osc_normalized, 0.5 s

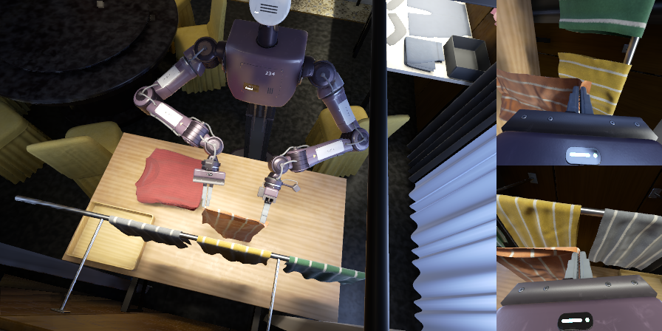R 625 -99 1270, 90 7 -44, 15 -98 15, 3. L 628 114 1232, 90 -8 -44, 44 -1 90, 2. Base. Camera 942 78 2265, -45 -5 -89, -20 98 4

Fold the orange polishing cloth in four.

[-0.021, 0.034, -0.097, 0.030, 0.017, 0.003, 0.90, -0.024, 0.034, 0.014, -0.014, 0.028, -0.019, 1.00, 0.000, 0.000, 0.000]
